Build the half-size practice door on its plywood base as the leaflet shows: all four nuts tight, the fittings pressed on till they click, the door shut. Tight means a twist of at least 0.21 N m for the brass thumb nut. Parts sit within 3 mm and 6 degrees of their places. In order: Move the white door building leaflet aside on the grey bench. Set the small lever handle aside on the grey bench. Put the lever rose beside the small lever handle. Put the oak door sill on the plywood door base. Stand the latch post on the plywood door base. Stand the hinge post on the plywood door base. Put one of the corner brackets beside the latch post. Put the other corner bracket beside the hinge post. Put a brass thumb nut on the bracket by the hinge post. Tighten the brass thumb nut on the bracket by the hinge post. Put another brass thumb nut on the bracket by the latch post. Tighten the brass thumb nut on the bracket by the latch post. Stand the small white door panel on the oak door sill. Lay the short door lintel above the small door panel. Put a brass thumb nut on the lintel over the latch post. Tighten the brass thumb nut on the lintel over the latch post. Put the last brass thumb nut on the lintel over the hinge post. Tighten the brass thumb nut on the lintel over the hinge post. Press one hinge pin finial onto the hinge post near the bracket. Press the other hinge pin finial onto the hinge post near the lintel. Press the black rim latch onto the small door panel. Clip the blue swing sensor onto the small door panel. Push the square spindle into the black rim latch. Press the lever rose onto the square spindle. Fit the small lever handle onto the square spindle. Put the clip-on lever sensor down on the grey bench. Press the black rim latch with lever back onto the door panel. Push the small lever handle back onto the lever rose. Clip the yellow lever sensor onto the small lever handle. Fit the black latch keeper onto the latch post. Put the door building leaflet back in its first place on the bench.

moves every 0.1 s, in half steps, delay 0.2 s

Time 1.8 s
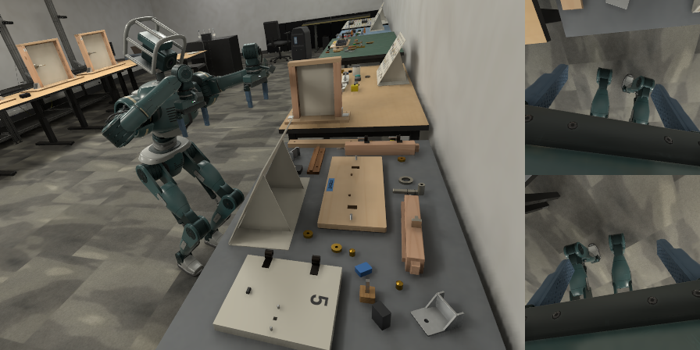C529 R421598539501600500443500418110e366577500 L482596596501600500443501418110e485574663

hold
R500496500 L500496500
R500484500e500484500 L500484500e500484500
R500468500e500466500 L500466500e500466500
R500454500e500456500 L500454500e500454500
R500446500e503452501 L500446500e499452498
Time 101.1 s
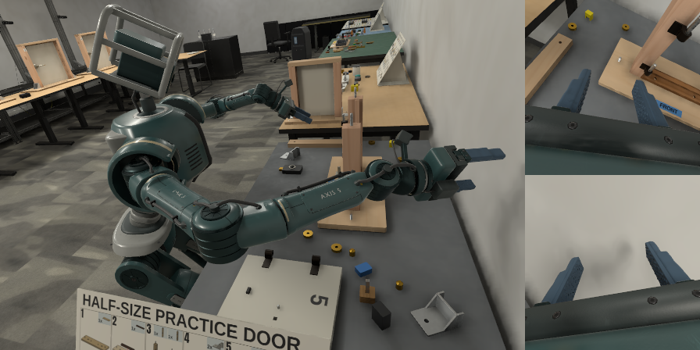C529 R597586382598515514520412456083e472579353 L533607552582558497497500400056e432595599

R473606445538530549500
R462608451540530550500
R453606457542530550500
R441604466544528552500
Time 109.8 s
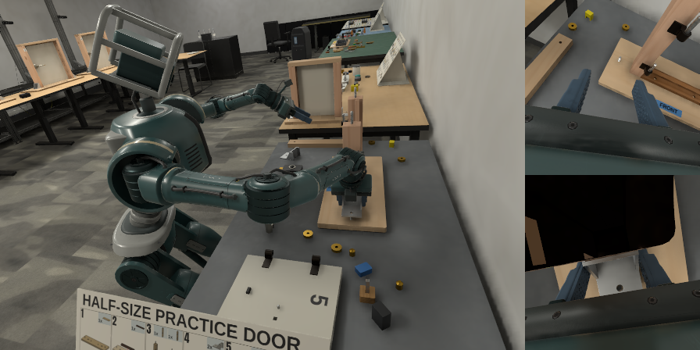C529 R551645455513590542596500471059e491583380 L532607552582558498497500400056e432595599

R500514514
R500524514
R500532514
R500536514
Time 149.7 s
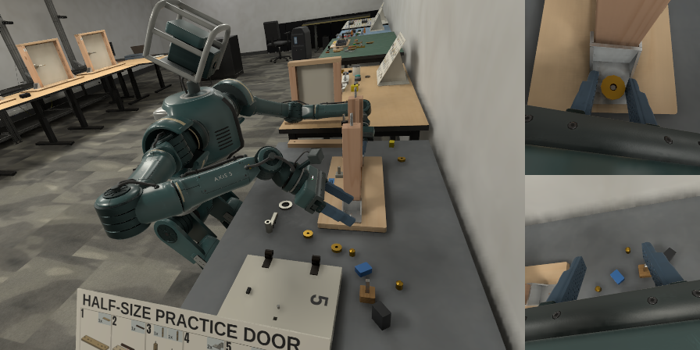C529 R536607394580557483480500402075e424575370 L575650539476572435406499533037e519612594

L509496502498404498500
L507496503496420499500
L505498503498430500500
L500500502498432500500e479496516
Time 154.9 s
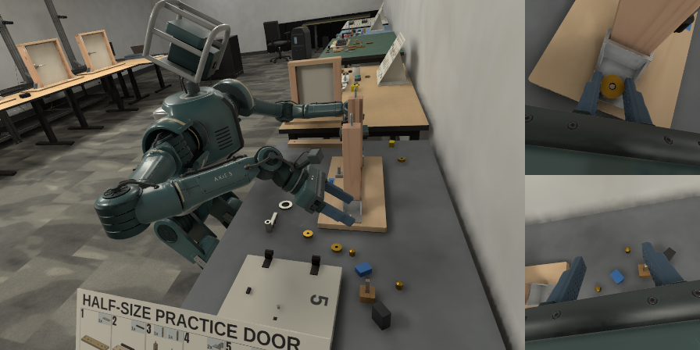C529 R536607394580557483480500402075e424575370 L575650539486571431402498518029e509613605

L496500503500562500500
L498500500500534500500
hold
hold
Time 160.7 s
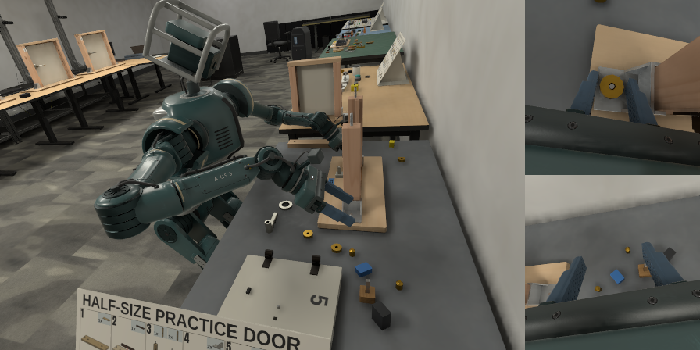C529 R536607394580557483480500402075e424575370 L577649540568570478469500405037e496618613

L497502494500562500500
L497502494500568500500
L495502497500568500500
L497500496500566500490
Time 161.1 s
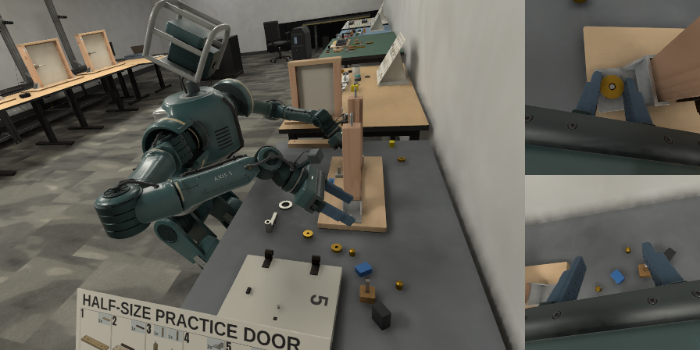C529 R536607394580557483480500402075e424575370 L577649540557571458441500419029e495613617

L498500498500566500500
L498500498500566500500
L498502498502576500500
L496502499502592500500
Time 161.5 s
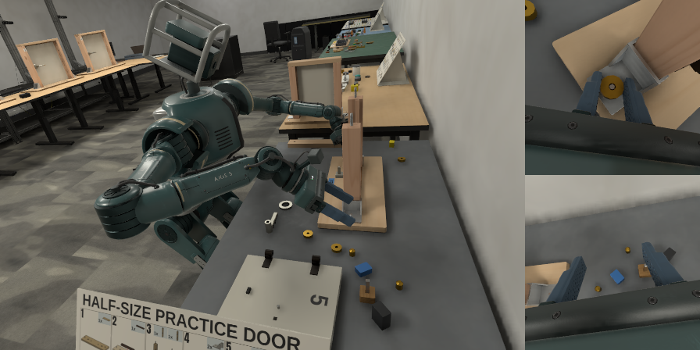C529 R536607394580557483480500402075e424575370 L576649539529571436409499458029e498608618

L494504499500602500500
L494504499500604500500e598488389
L494504501502594500500
L496504501502574500500
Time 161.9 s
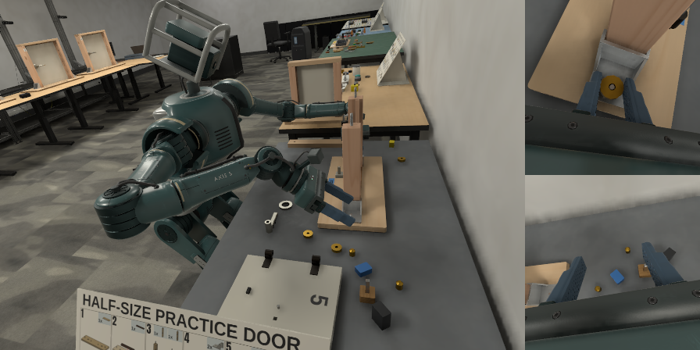C529 R536607394580557483480500402075e424575370 L575649539481571432403499526029e512613603

L496502501502550500500
L498502500502524500500
hold
hold
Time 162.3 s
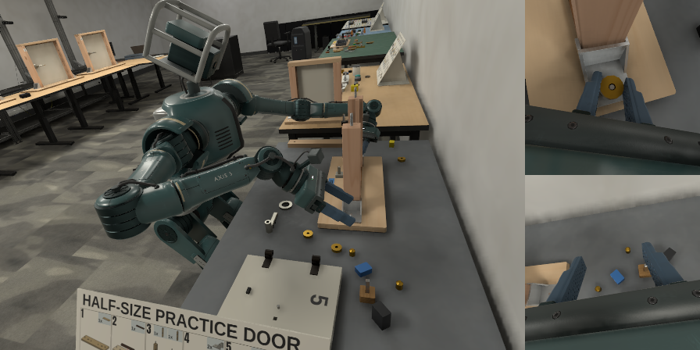C529 R536607394580557483480500402075e424575370 L574649539451571449427498568029e527607583

hold
L502502498500476500514
L504504497500450500508
L506502499502424500500e432530604
L508498499502406500500
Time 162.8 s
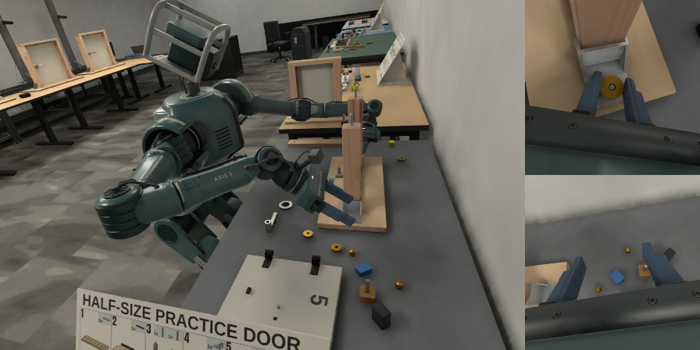C529 R536607394580557483480500402075e424575370 L574649539454571446423499564032e526607584

L509498502500398500500
L509498502498396500500e413480601
L507496503498406500500
L504496501498422498500
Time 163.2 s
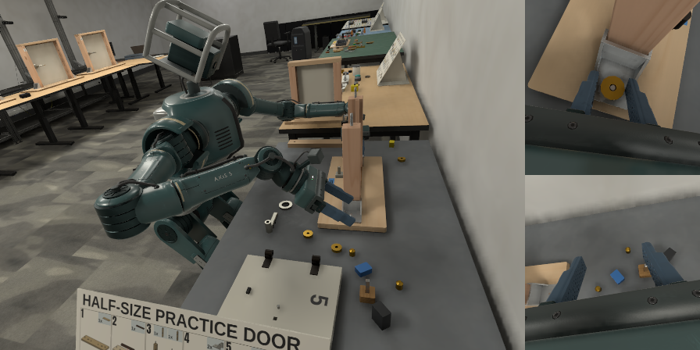C529 R536607394580557483480500402075e424575370 L575650539496572431400499506037e509612607

L504500501500432498500
L502500502498434500500e479496516
L500500502498434500500e480530500
L503500504498432500500e485554482
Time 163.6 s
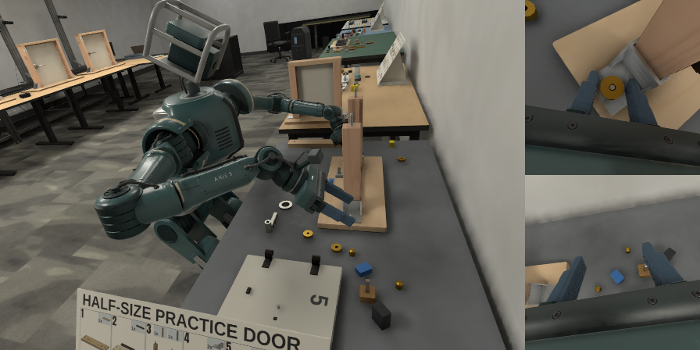C529 R536607394580557483480500402075e424575370 L577650539537572441415501447037e498605619

L505500507500432500500
L505498507500434500500
L505498505500444498485
L502500502500484500500
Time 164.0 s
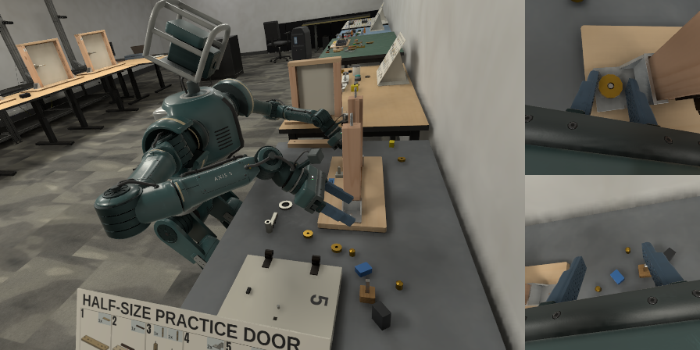C529 R536607394580557483480500402075e424575370 L577650540561571465451500413037e495614616

L500502498500530500500
L497502496500558500500
L497502494500566502500
L495502495500570502500
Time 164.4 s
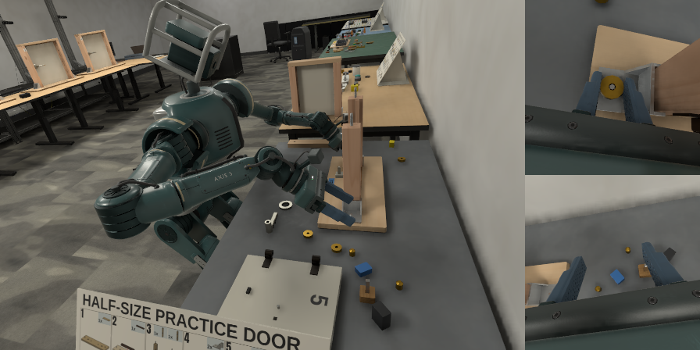C529 R536607394580557483480500402075e424575370 L577649540565571473462500408029e496617614

L495502497500568500490
L498502498500564500500
L498502498500564500500
L498502498502572500500
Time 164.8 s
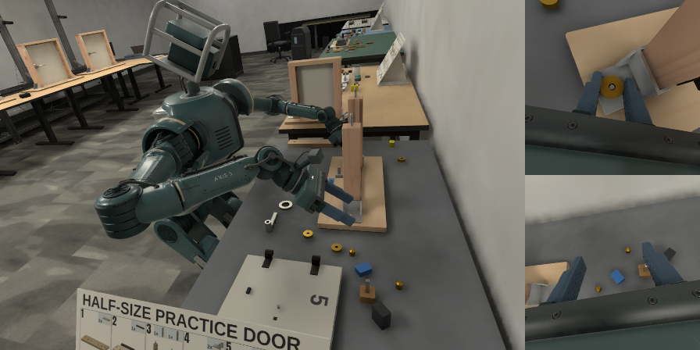C529 R536607394580557483480500402075e424575370 L577649539543571445422499438029e497608619

L496502499502586500500
L494504499500598500500
L494504499500604500500e593498396
L494504501500600500500
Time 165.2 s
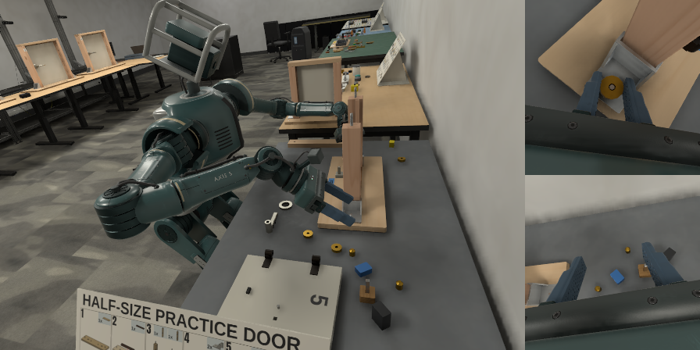C529 R536607394580557483480500402075e424575370 L576649539507572431401499489029e505612611

L494504501502582500500
L496504501502558498515
L500504498502512498509
L504504497502464500500e469514552
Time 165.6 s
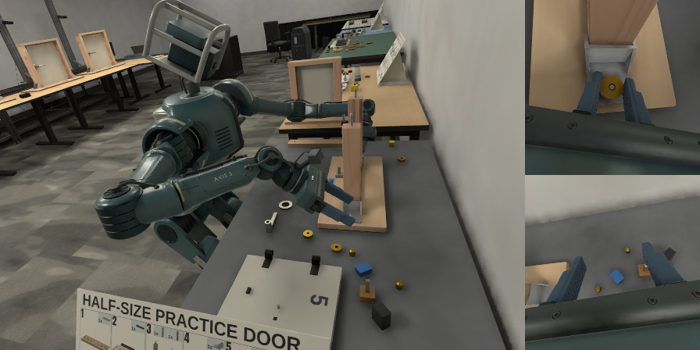C529 R536607394580557483480500402075e424575370 L574649539459571443418498557028e524609588

L505502503500426500500
L511500502500404500500
L511498502500396500500
L509498502500396500500e413480601
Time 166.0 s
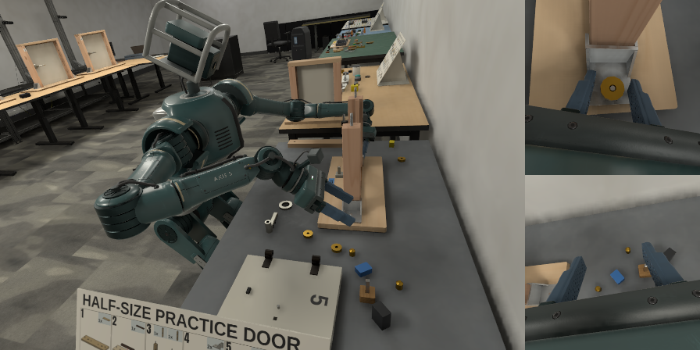C529 R536607394580557483480500402075e424575370 L574650539470571437409499542043e519610595

L507496503500406500500
L505496503498420500500
L504498501498430498500
L502500502498434500500e479496516
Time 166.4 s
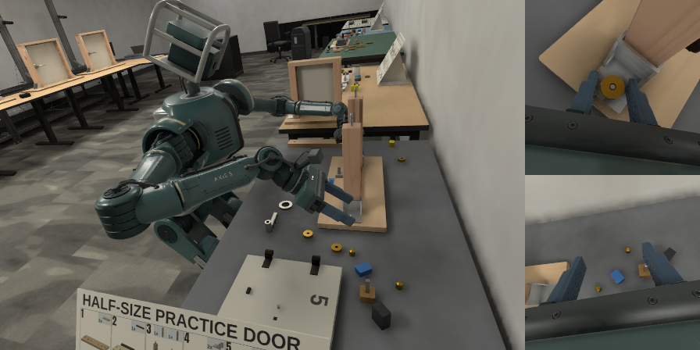C529 R536607394580557483480500402075e424575370 L576650539520572434404500471037e502608615

L502498502498434500500e480530500
L503500504498434500500
L505500505500432500500e495558472
L505500505500434498500
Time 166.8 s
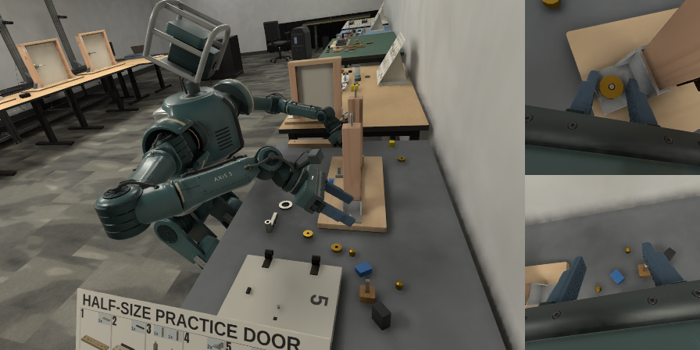C529 R536607394580557483480500402075e424575370 L577649539550571451431500428037e496608619

L503500506500444498485
L503500504500484500500
L500500498500528500500
L499500496500556500500
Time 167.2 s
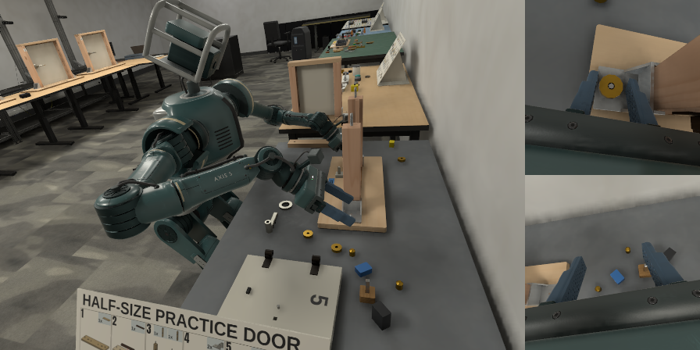C529 R536607394580557483480500402075e424575370 L577649540568570479470500405035e496620612

L497500494500564502500
L497500494500566500491
L497500496500566500500
L497500496500564500500
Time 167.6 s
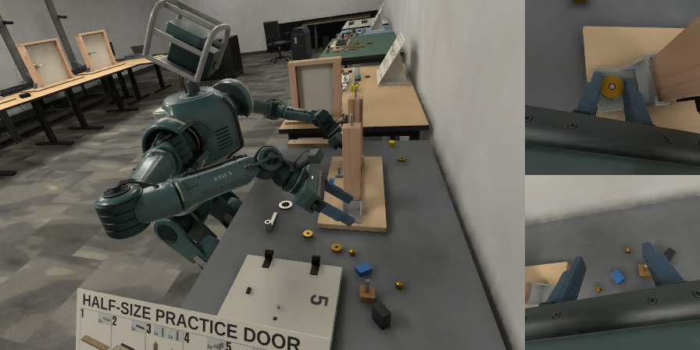C529 R536607394580557483480500402075e424575370 L577649540557571458441500419028e496611618

L498500498502564500500
L498500498502568500500
L496502499502582500500
L496502499500598500500
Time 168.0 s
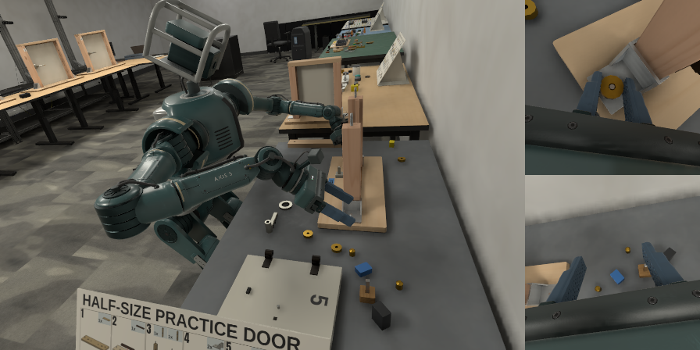C529 R536607394580557483480500402075e424575370 L576649539530571437410499457028e499608617

L494504499500604500500e593500400
L494504499500600500500
L494504501502586500500
L496504501502566500500
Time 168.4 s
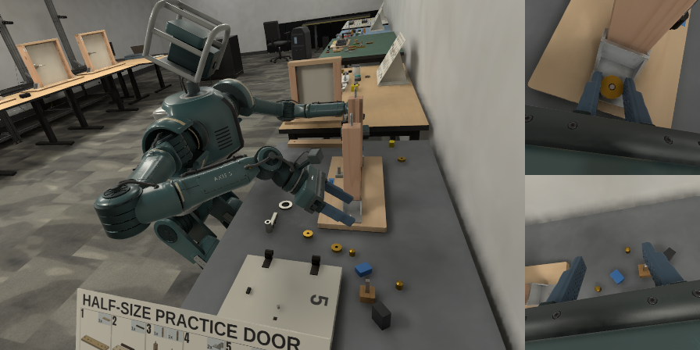C529 R536607394580557483480500402075e424575370 L575649539482571432403499524028e514612601

L498502500502540500500
hold
hold
L502502498502476500514
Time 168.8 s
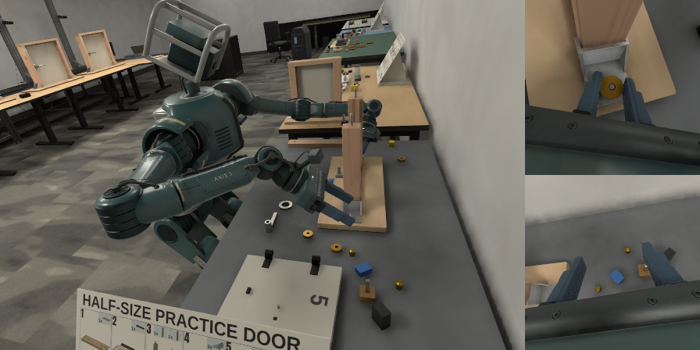C529 R536607394580557483480500402075e424575370 L574649539451571449427498568028e527606582

L503502495502450500509
L506502499500424500500e432526608
L508500501500406500500
L507498503500398500500
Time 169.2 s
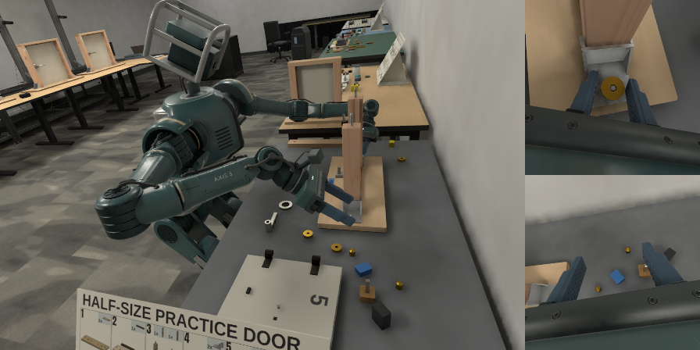C529 R536607394580557483480500402075e424575370 L574649539460571442417498555038e523609588

L507498503500396500500
L507498503498406500500
L504496501498422498500
L502498502500432498500
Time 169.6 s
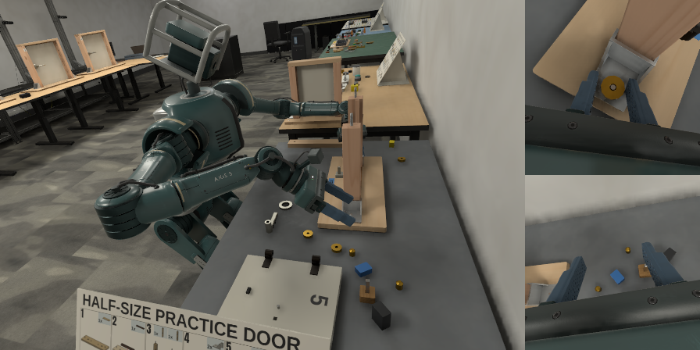C529 R536607394580557483480500402075e424575370 L576650539509572431401499486037e505610612

L502500502498434500500e479494516
L502502502498434500500e482526499
L505500503498432500500e487548486
L505500507500432500500
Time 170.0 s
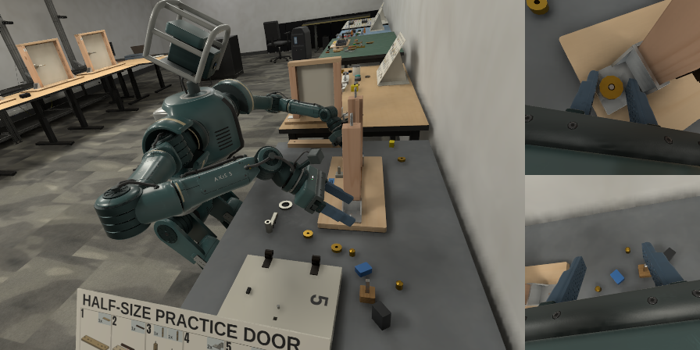C529 R536607394580557483480500402075e424575370 L577649539544571446422500437037e497606620

L505500507500434500500
L503498506500444500485
L502500502500484500500
L500500498500530500500
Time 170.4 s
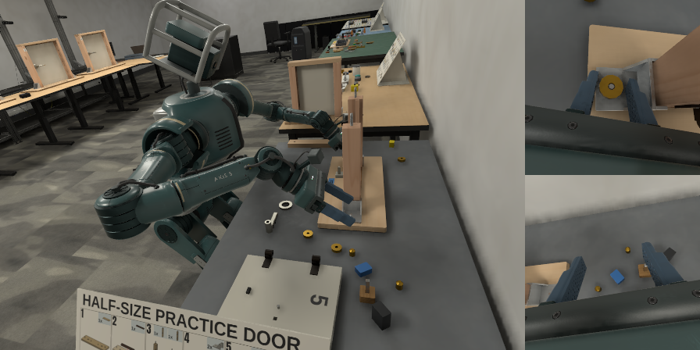C529 R536607394580557483480500402075e424575370 L577649540565571473461500408037e496616615

L499500496500556500500
L497500494500564500500
L497500494500566500500
L497500496500564500492
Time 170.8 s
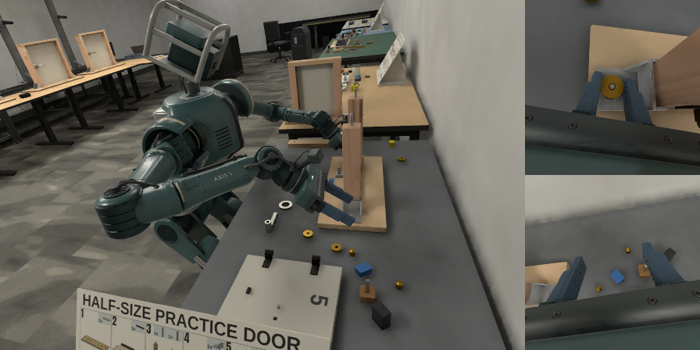C529 R536607394580557483480500402075e424575370 L577649540561571466451500413029e496613617

L497500496500562500500
L498500498500562500500
L498500498500566500500
L496502499500580500500
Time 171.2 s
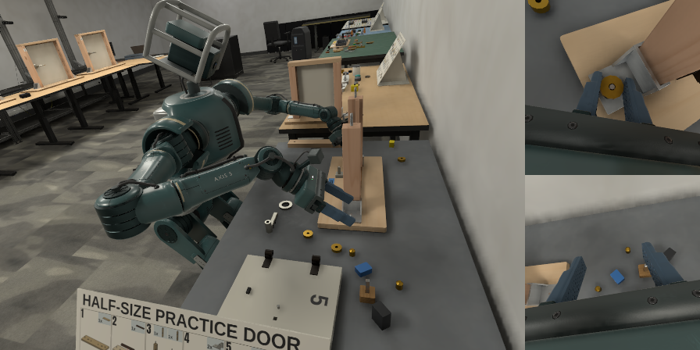C529 R536607394580557483480500402075e424575370 L576649539538571441416500446028e498607619

L496502499502596500500
L494504499502602500500
L494504499500602500500e597480387
L494504501500588500500
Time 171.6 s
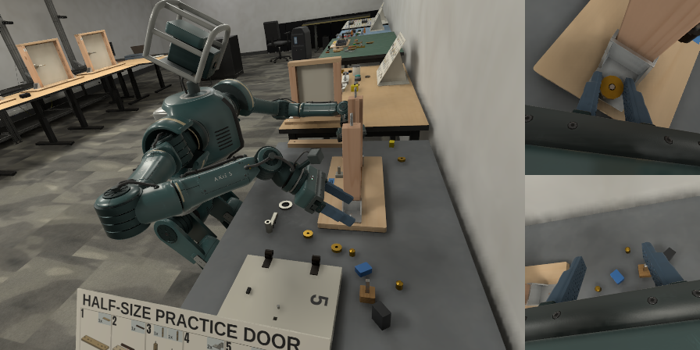C529 R536607394580557483480500402075e424575370 L575649539497571430400499503028e508612607

L496504501502568500515
L498502500502526500508
L502502498502478500500
L504502501502436498500
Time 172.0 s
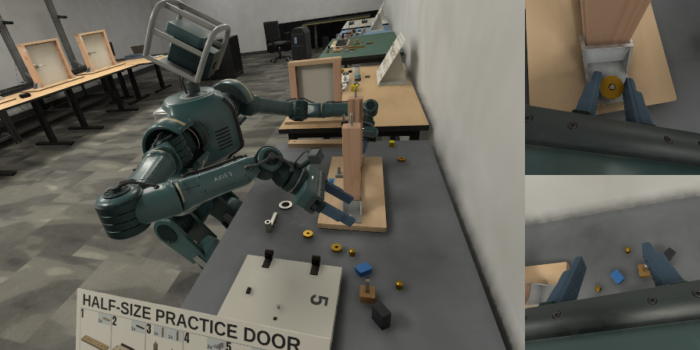C529 R536607394580557483480500402075e424575370 L574649539455571446422498563034e525607585

L506500501500410498500e418522619
L509498502500400500500
L508498501500396500500
L506498501498402500500
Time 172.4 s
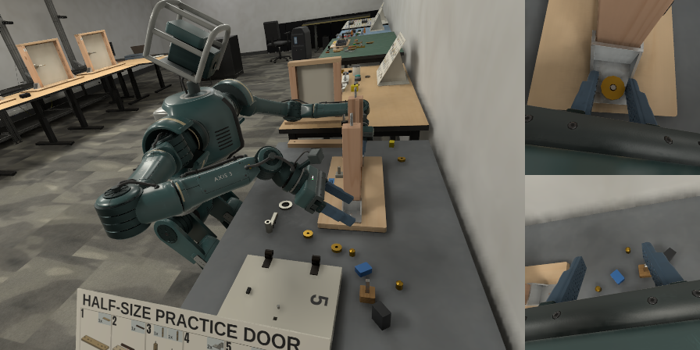C529 R536607394580557483480500402075e424575370 L575650539479572434405499530036e515611600

L504496501498418500500
L505498503498430500500
L504500501498436500500
L502500502498438500500e483510507
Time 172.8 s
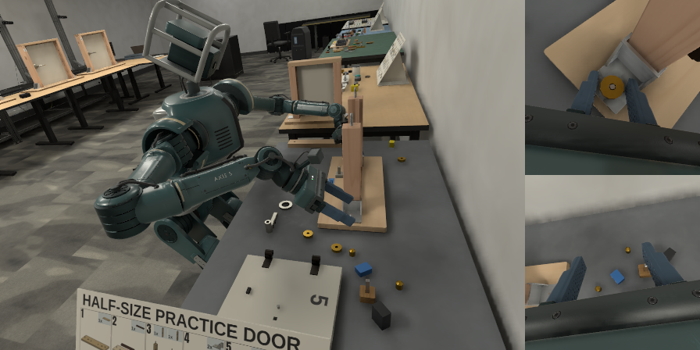C529 R536607394580557483480500402075e424575370 L576649539527572436408500461036e500607617

L502500502498436500500e484546491
L503502504500434500500e485572474
L505500507500434498500
L505500507500436498500
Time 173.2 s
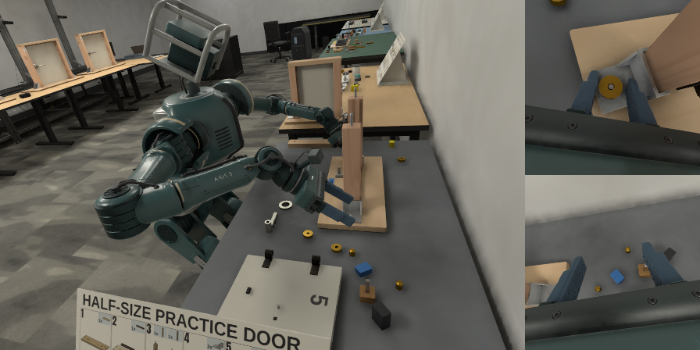C529 R536607394580557483480500402075e424575370 L577650539553571455435500424036e496609619

L503498506500462500487
L502498500500508500500
L500500498500546500500
L497502494500564500500
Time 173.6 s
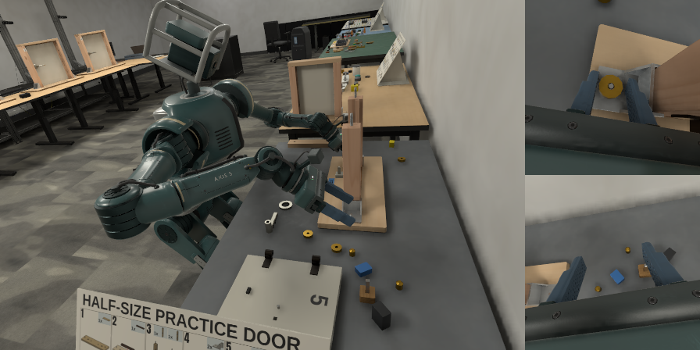C529 R536607394580557483480500402075e424575370 L577649540568570479471500404035e496621612

L497502494502570502500
L495502497502570500493
L497502496500568500500
L498502498500568500504
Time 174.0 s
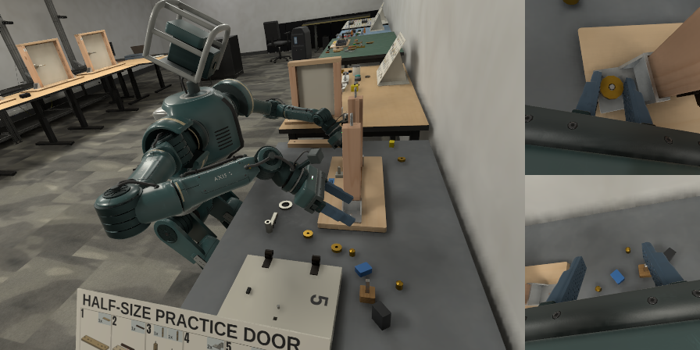C529 R536607394580557483480500402075e424575370 L577649539553571454434500425029e495611618

L498502498500570500500
L496504499502582500500
L496504499502596500500
L494504499500604500500
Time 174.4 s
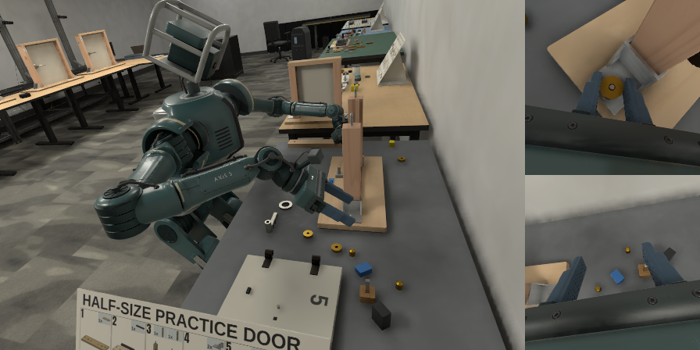C529 R536607394580557483480500402075e424575370 L576649539522571433405499468029e500610615

L494506499500602500500e597480387
L494504501502588498500
L496504501502568498500
L498504500502542500500
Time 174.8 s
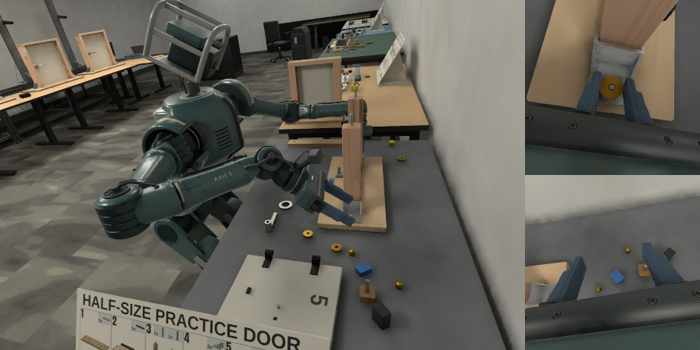C529 R536607394580557483480500402075e424575370 L574649539470571436408498540029e519611595

L498504498502518500500
hold
hold
L502504498500476500514
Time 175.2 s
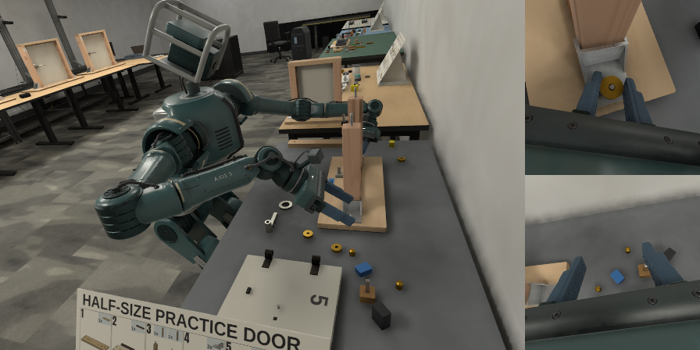C529 R536607394580557483480500402075e424575370 L574649540451571449427499568029e527606582

L503502495500448500508
L505504495502422500500
L508500501502404500500e412518620
L509498502500398500500
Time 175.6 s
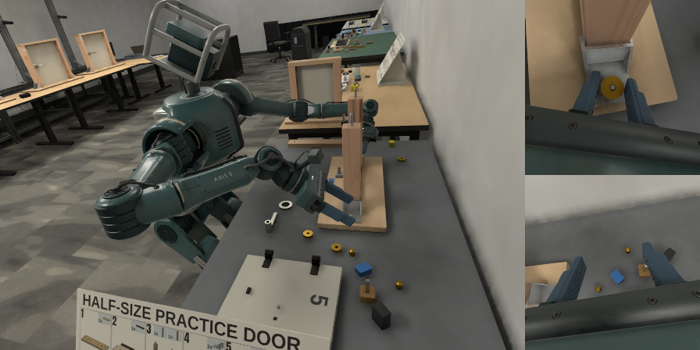C529 R536607394580557483480500402075e424575370 L574649539461571441416499555037e523610589

L507496503498400500500
L507498503498406500500
L505498503498418500500
L502498502498428500500
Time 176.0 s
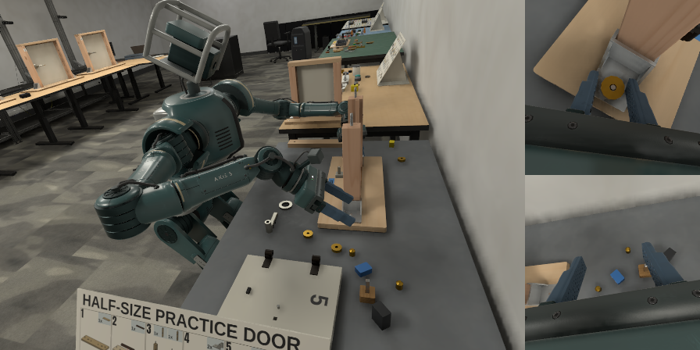C529 R536607394580557483480500402075e424575370 L576650539509572431401500486037e504611612

L502498502498432500500e476506513
L502500502498436500500e480538493
L505502503500438500486
L505500505500456498500
